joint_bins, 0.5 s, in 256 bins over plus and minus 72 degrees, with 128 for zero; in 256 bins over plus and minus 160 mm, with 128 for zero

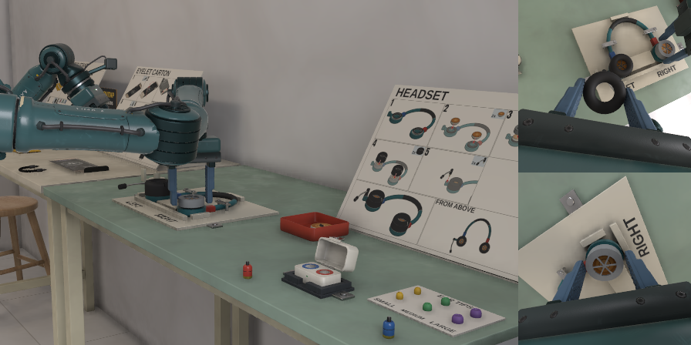R joints 82 31 -76 79 -99 99 166, 542 -171 40, 0 0 -100, -87 49 0, 60. L joints 59 19 -32 102 -126 99 6, 540 63 144, 42 -44 -79, -72 -70 0, 58. Torso joints 265. Camera -391 -1225 349, 72 67 -18, 68 -73 1

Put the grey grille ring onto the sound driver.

129 129 126 129 128 127 92 139 128 128 128 128 128 128 128 114 128
